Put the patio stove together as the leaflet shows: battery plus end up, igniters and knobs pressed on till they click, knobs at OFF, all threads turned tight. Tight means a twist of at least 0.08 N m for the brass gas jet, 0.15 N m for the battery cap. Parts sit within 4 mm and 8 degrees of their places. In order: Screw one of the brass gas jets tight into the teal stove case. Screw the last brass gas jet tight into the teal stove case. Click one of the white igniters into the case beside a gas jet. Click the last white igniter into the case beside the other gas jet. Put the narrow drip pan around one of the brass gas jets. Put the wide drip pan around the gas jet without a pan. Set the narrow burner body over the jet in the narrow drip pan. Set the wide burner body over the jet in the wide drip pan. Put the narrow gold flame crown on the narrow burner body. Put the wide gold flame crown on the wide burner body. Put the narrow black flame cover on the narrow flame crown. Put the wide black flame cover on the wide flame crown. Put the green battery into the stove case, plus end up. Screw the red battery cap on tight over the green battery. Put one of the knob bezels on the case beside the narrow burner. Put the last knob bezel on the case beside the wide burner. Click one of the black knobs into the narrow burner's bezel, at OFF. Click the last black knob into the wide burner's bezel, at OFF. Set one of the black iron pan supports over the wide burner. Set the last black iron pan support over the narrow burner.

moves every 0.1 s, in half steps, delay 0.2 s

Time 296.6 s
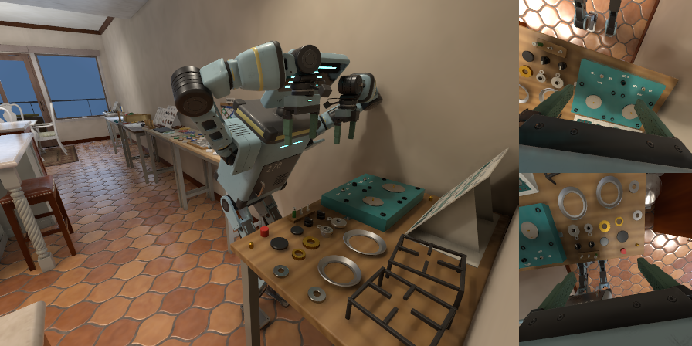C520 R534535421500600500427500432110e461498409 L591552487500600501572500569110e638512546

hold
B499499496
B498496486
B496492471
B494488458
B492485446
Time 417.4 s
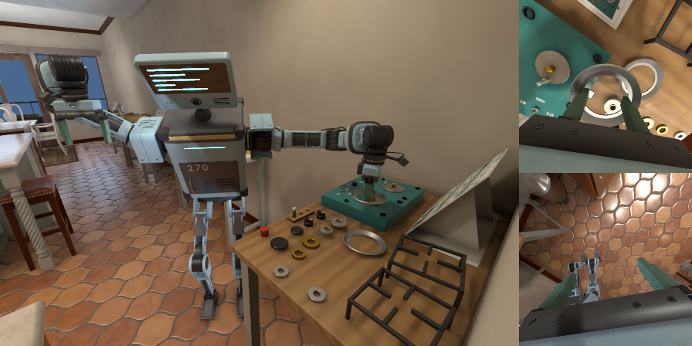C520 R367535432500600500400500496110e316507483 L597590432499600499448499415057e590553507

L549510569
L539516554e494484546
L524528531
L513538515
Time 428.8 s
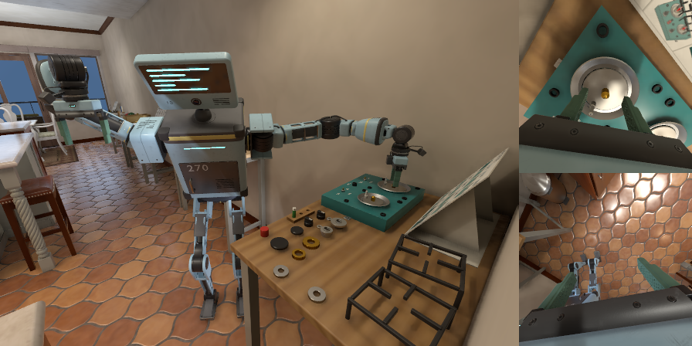C520 R367535432500600500400500496110e316507483 L650599483500600499464499407061e589544531

L438478425500510500500
L424488414500512500500
L416496410500514500500
L410500411500516502500
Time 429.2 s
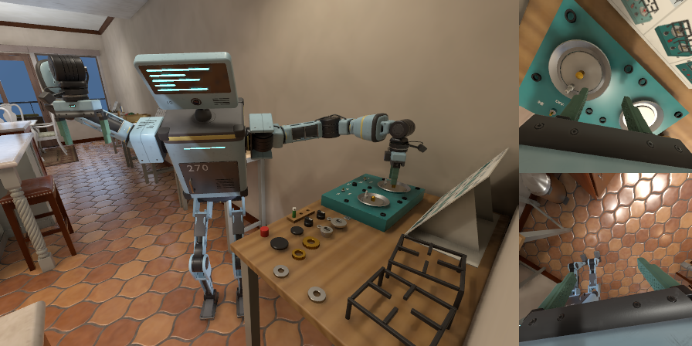C520 R367535432500600500400500496110e316507483 L639592470500600499458499409061e589544530

L406502413500518502493
L402504417500520502500
L400504421500520500500
L398506425500518500500
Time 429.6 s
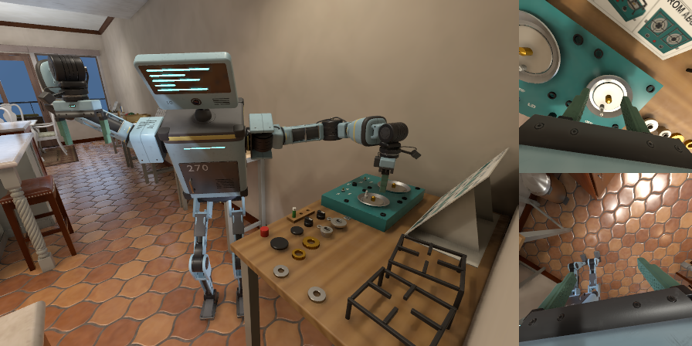C520 R367535432500600500400500496110e316507483 L618592451499600499446499416054e590546524

L395508431500518502500
L393512435500518502500
L389514438500518502500
L389518442500518500500e493524436
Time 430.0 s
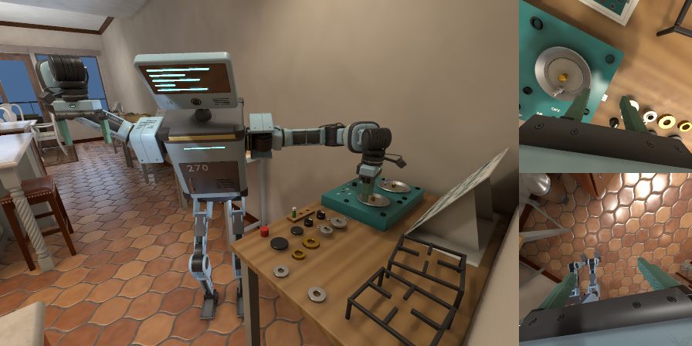C520 R367535432500600500400500496110e316507483 L598593437499600500436499423054e591551513

L390524448500516500500e491518439
L400530457500512500500e489522445
L414536466500510502500
L437540477500508502500
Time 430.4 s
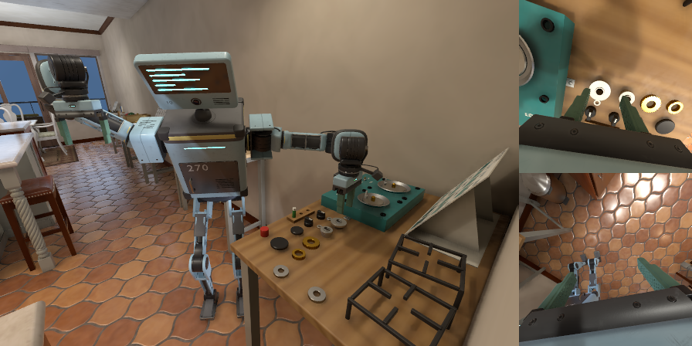C520 R367535432500600500400500496110e316507483 L571598424500600500426500433054e589557500

L457542486500506500500
L476536493
L490526496500502502500
L498514498
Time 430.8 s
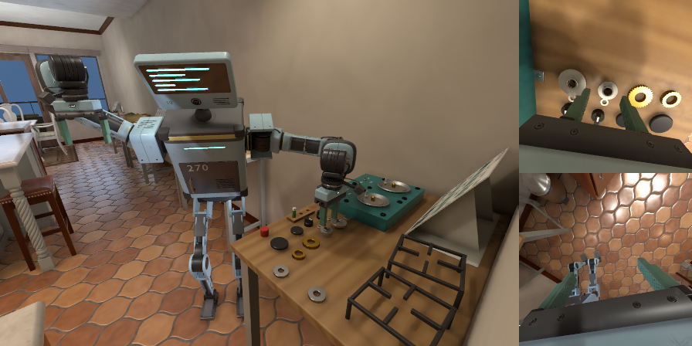C520 R367535432500600500400500496110e316507483 L559607420500600501423500437054e586562492

L500506500
hold
hold
hold
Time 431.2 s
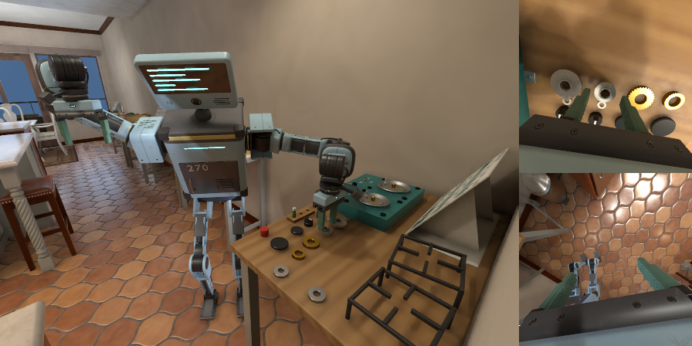C520 R367535432500600500400500496110e316507483 L558609420499600501422499437054e586563491

L502516500
L502532500
L502532500
L500522500
hold
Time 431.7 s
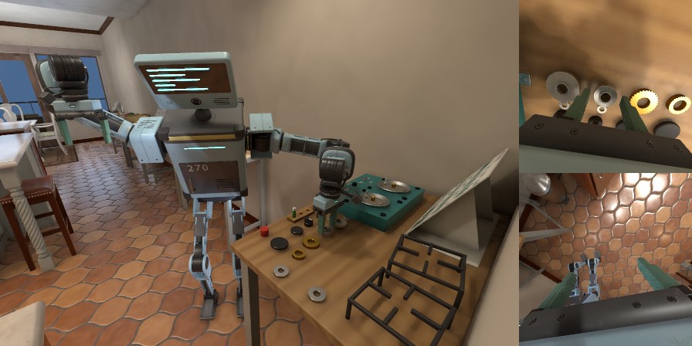C520 R367535432500600500400500496110e316507483 L558614420499600501422499437054e586564491

L500504500
L500500500498500500460
L500500500498500500460
L500500500500500500460
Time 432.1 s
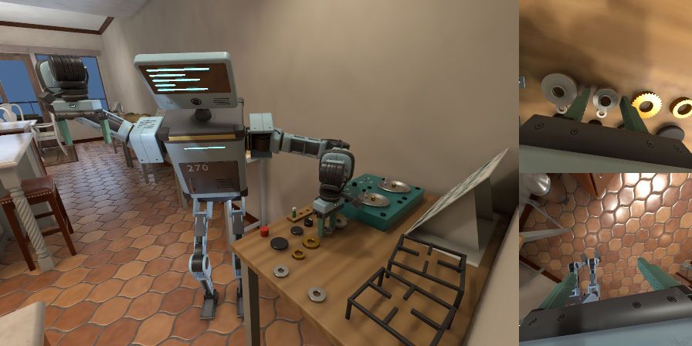C520 R367535432500600500400500496110e316507483 L558616420498600500422499437051e586565492

L500500500500500500490
L500500500500500500490
L500500500500500500490
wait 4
L500480502
L504456504
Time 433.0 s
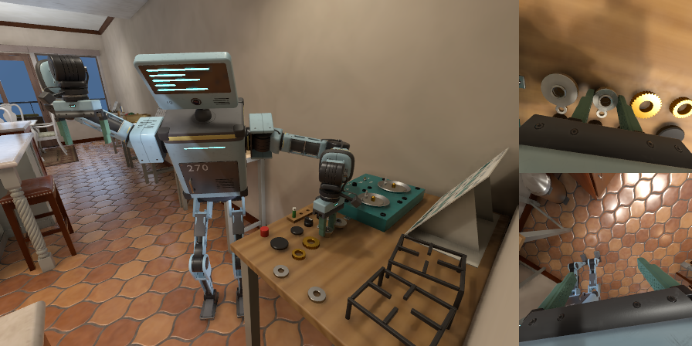C520 R367535432500600500400500496110e316507483 L558616420499600500422499437041e586564492

L516434509
L529424517
L552424535
L574432548
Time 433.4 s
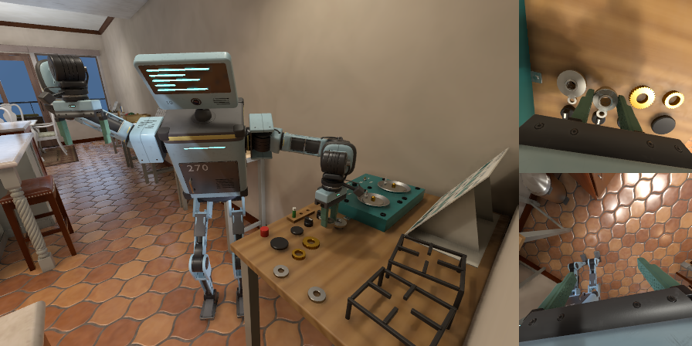C520 R367535432500600500400500496110e316507483 L560605421499600500422499437041e587562493

L587446556
L593462561
L597476563
L599486565
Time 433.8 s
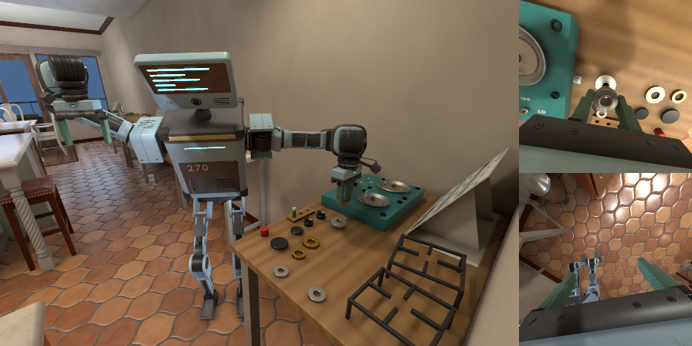C520 R367535432500600500400500496110e316507483 L577592431498600499422498437041e590555504

L597492565
L593496561
L581500552e496488542
L570504546500500498500
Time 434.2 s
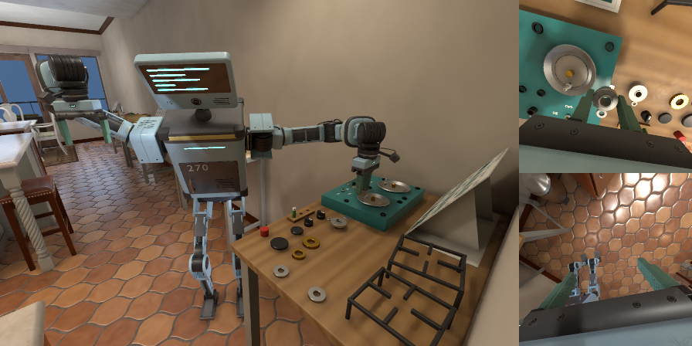C520 R367535432500600500400500496110e316507483 L598589445498600499422498437041e590548520

L552512533
L533522522
L515524511
L506524504
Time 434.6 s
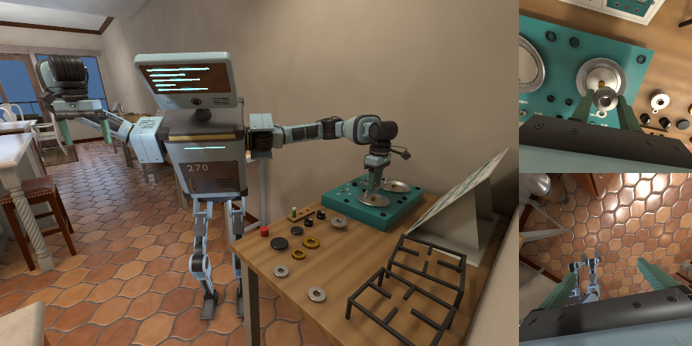C520 R367535432500600500400500496110e316507483 L612591453499600499422499437041e590545527

L500514500
hold
L500502500
hold
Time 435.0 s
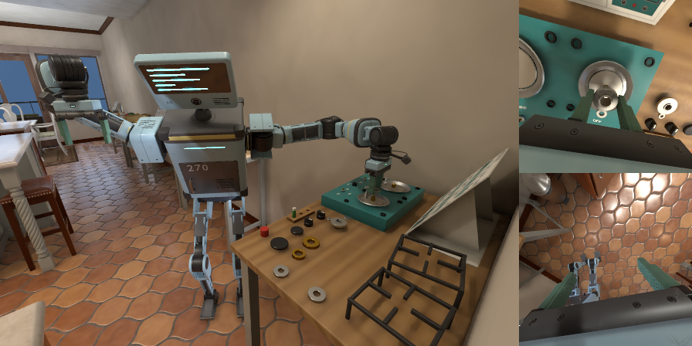C520 R367535432500600500400500496110e316507483 L613595454499600499422499437041e589545528

L500500500
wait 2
L500504500
L500508500
L500512500
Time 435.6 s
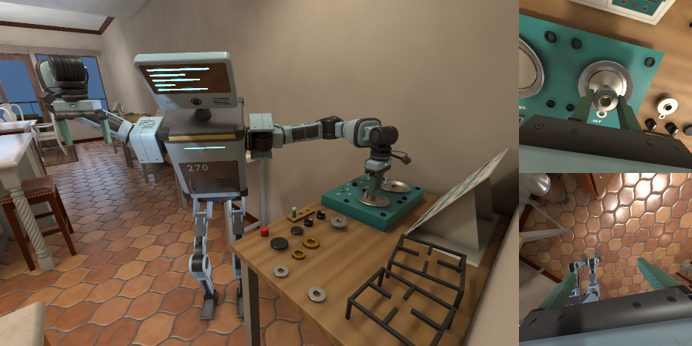C520 R367535432500600500400500496110e316507483 L613595454499600499422499437041e589545528

L500514500
L500514500
L500510500
L500506500
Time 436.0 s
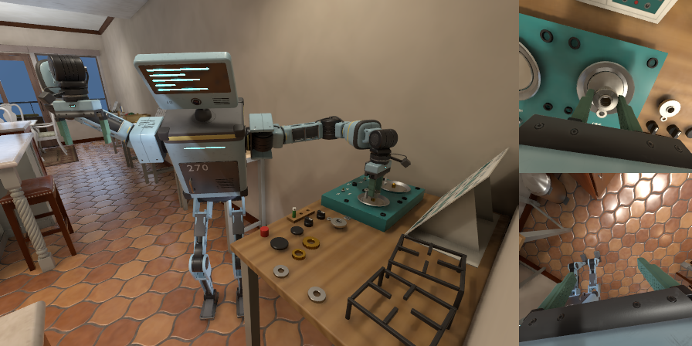C520 R367535432500600500400500496110e316507483 L614598454499600499422499437041e589545528

hold
hold
hold
L500506500
L500512500
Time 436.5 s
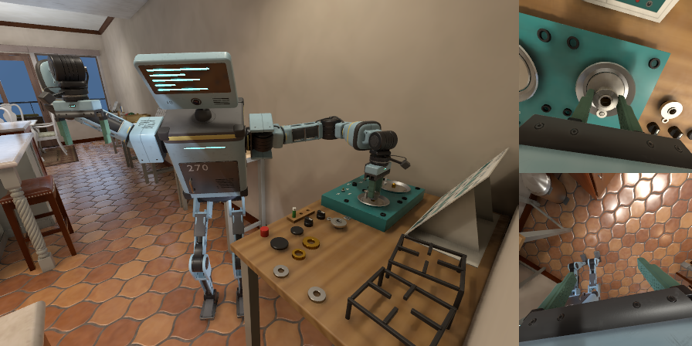C520 R367535432500600500400500496110e316507483 L614599454499600499422499437041e589545528

L500514500
L500510500
hold
hold
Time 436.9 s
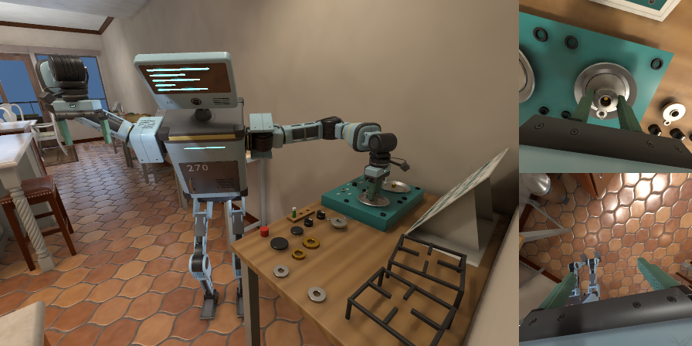C520 R367535432500600500400500496110e316507483 L614602454499600499422499437041e589545528

hold
L500500500500500500511
hold
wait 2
L500490500
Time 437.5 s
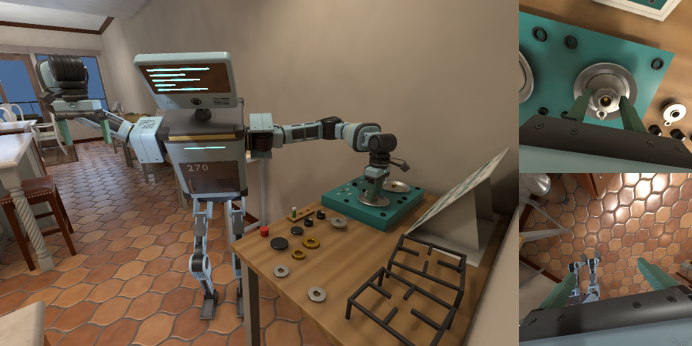C520 R367535432500600500400500496110e316507483 L614602454499600499422499437052e589545528

L500472500
L492464494500496500500
L479466481500492500500
L462476462500486500500
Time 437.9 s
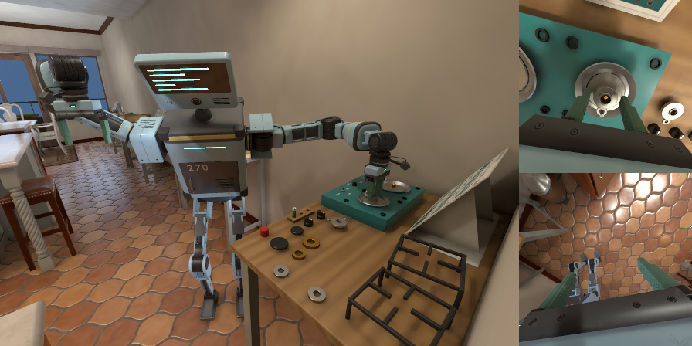C520 R367535432500600500400500496110e316507483 L614600454499600499422499437052e589545528

L445488447500478500500
L427498440500470500517
L413504440500464500500
L407510443500460500500
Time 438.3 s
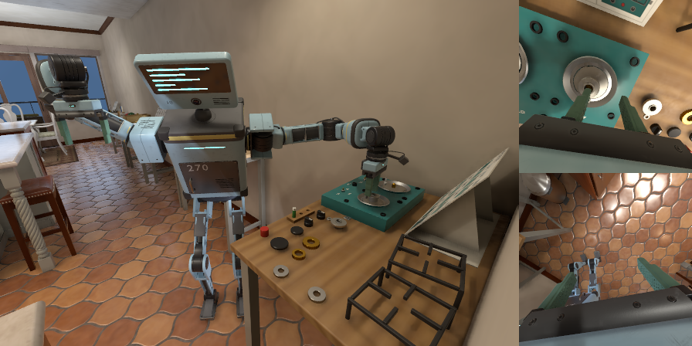C520 R367535432500600500400500496110e316507483 L606594447499600499430499429052e590547523

L404520451500460502500
L412530462500464502500
L427538474500470500500
L447544483500478500500
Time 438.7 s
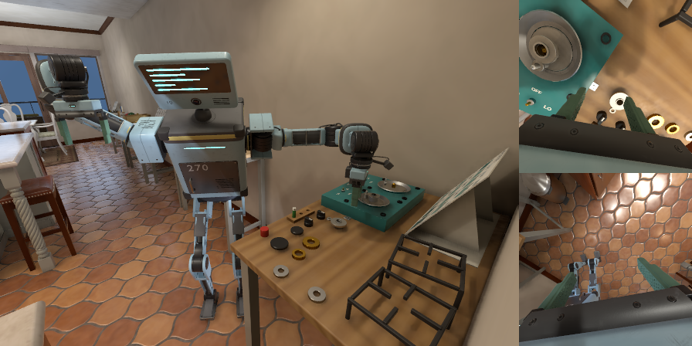C520 R367535432500600500400500496110e316507483 L585596435499600499452499412069e590552512

L466546490500486502500
L482538495500490502500
L492530500
L498518500500498500500
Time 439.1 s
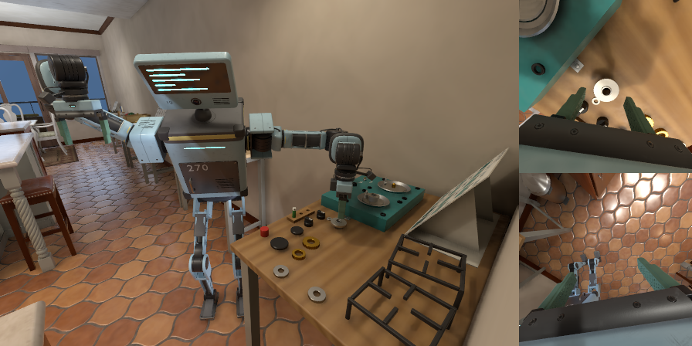C520 R367535432500600500400500496110e316507483 L573605431499600499469499405069e590556507

L500508500
hold
hold
L500500500
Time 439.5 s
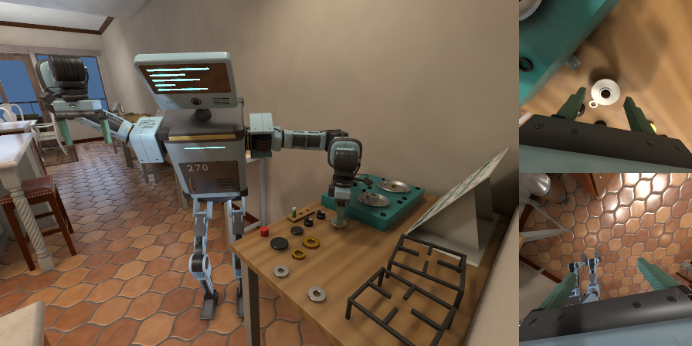C520 R367535432500600500400500496110e316507483 L572609431499600500471499404069e590556507

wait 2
L500516500
L500530500
L500530500
L500522500
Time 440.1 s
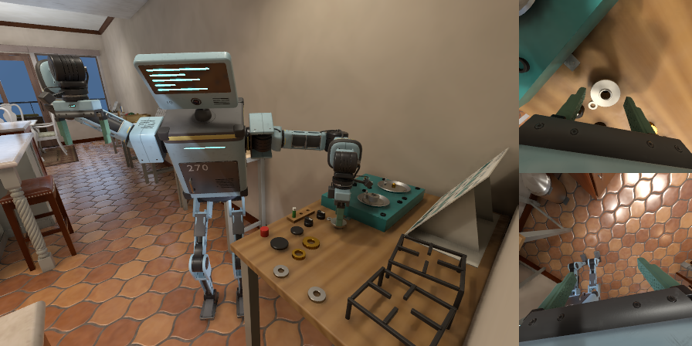C520 R367535432500600500400500496110e316507483 L572612431499600500471499404069e590557507

L500512500
L500504500
hold
L500500502500500500460
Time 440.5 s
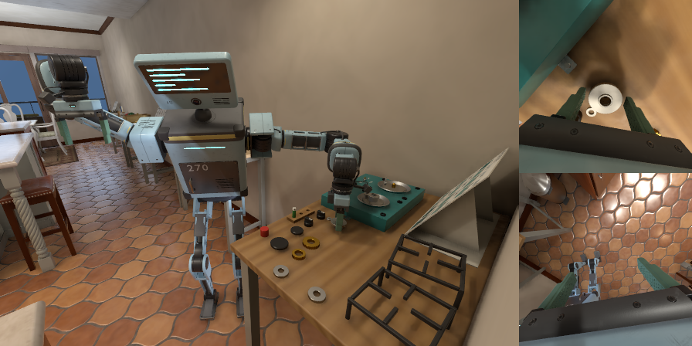C520 R367535432500600500400500496110e316507483 L572616431499600500471499404069e590557507

L500500500500500500460
L500500500500500500460
L500500500500500500460
L500500500500500500490
L500500500500500500490
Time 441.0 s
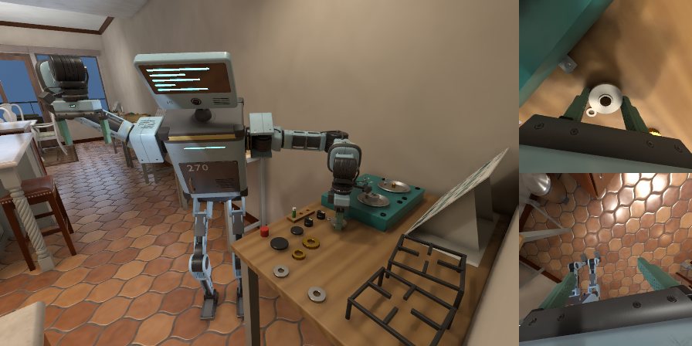C520 R367535432500600500400500496110e316507483 L572616431499600500471499404055e590557507

L500500500500500500490
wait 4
L502478500
L504456502
L513434511
L529422521500502500500
L554420537
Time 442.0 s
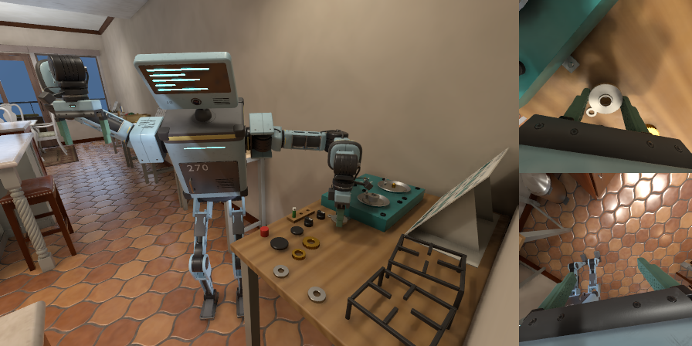C520 R367535432500600500400500496110e316507483 L572611431499600500471499404055e590557507

L573430552500502500500
L587448560500502500500e501470562
L595464565500502500500
L597478569500504500500
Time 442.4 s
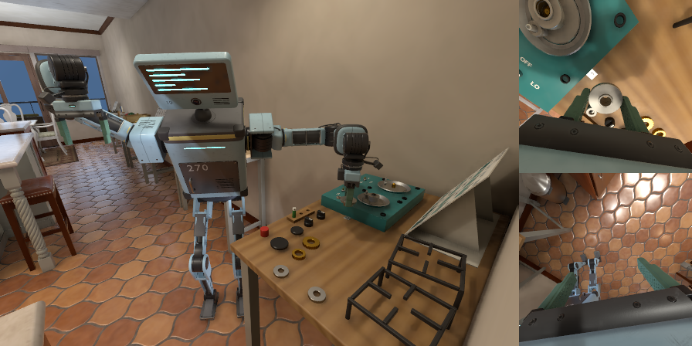C520 R367535432500600500400500496110e316507483 L581597437499600499470499405055e590550516

L599486571
L601492569500502500500
L601496569500504498500
L601500571e495496526
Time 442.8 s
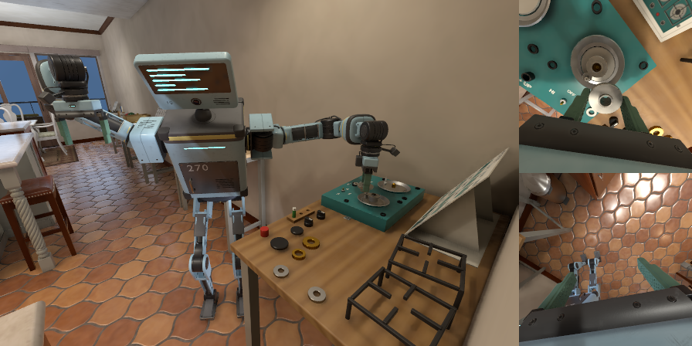C520 R367535432500600500400500496110e316507483 L605589453498600499468498405055e589544529

L599502569500502498500
L597502567500502500500
L593502565
L581504556502502498500
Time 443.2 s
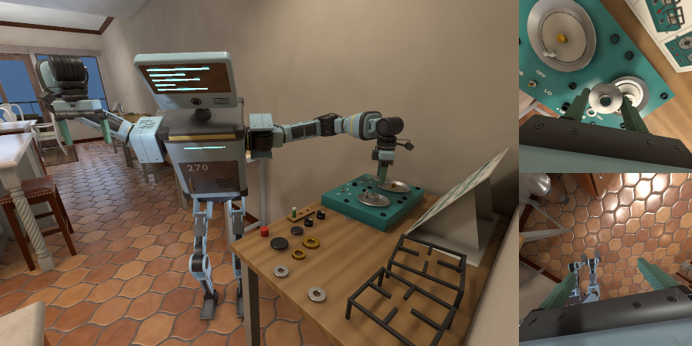C520 R367535432500600500400500496110e316507483 L627589468499600498466498406055e588543535

L570506548
L552512537500502498500
L535518524
L517522511
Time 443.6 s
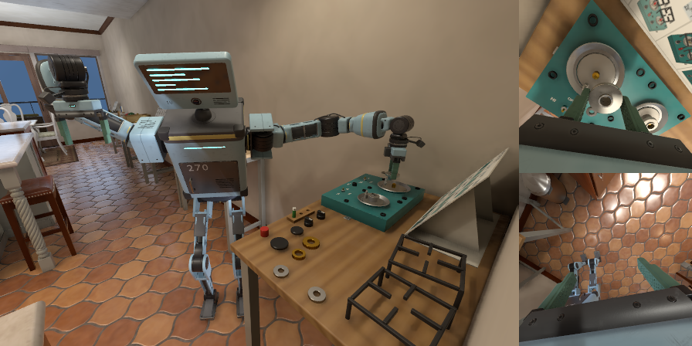C520 R367535432500600500400500496110e316507483 L646590481499600499465499407055e588543532

L506522502
L502514498
L500506498
hold
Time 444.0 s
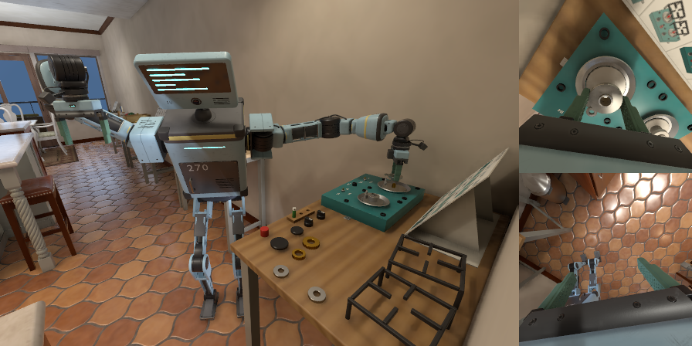C520 R367535432500600500400500496110e316507483 L651595484499600499464498407055e589544531

hold
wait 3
L498504500
L498508500
L500510500
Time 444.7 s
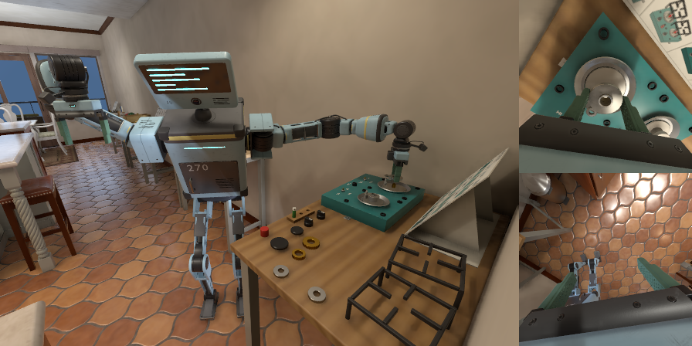C520 R367535432500600500400500496110e316507483 L651595484500600499464499407055e589544530

L502512500
L500514500
L500512500
hold
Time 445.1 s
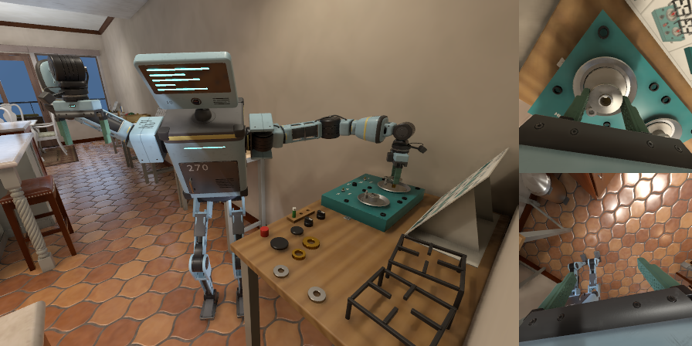C520 R367535432500600500400500496110e316507483 L651598484499600499464498407055e589544531

hold
hold
L500506500
L500514500
L500514500
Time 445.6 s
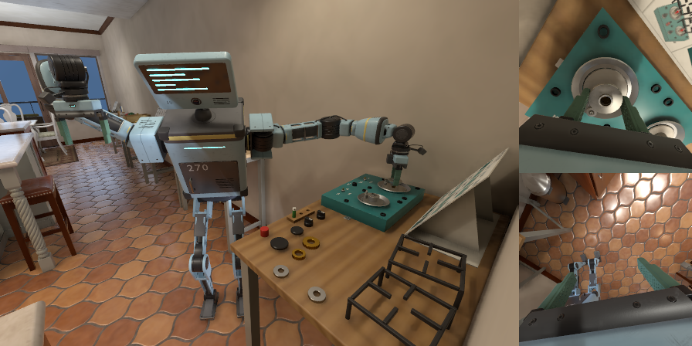C520 R367535432500600500400500496110e316507483 L651599484500600499464499407055e589544531

L500508500
hold
hold
hold
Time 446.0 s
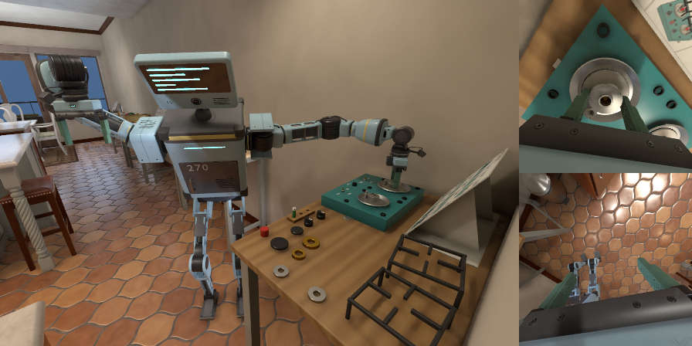C520 R367535432500600500400500496110e316507483 L651602484499600499464498407055e589545531

L500500500500502500511
hold
L500500500500500500500
hold
L498490500
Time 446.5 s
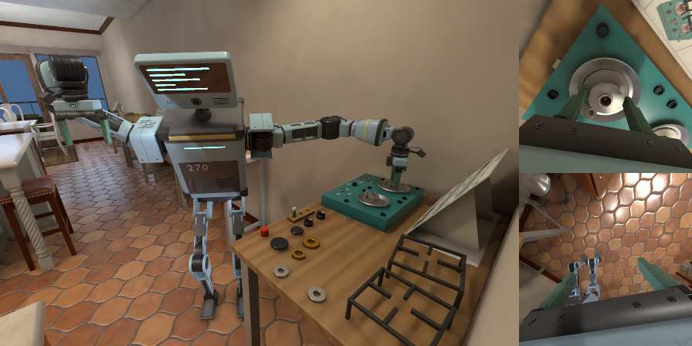C520 R367535432500600500400500496110e316507483 L651602484499600499463498407066e589545531

L498470500
L493458490500498500500
L478462469
L461470446500498500500
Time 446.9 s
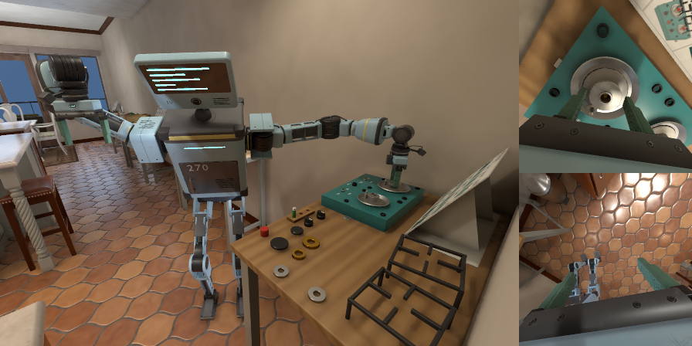C520 R367535432500600500400500496110e316507483 L650599484500600499463498407066e589544531

L446478425500496500500
L432486412500494500500
L425492408500494500500
L419496408500492500500
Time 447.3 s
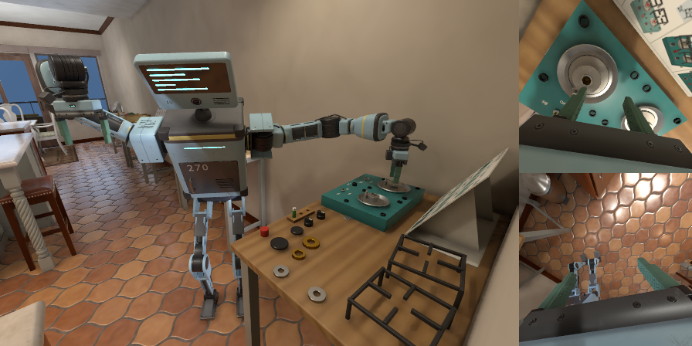C520 R367535432500600500400500496110e316507483 L642592473500600498466498406066e589544529

L415498408500492502500
L414500410500492502500
L412502413500492500500
L410502415500490500488
